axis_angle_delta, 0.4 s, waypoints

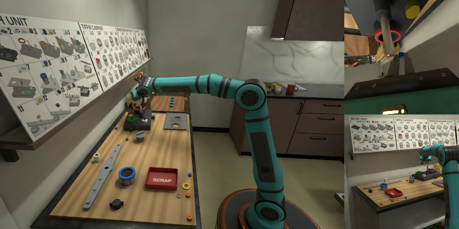R 835 -476 175, 46 -65 -61, 82 58 0, 14. Camera 574 647 579, 1 -91 -42, -100 -2 2

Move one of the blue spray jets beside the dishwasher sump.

position: -8.9 -5.1 -3.2; rotation: 0.45 0.41 0.80 16.0; gripper: 0.7
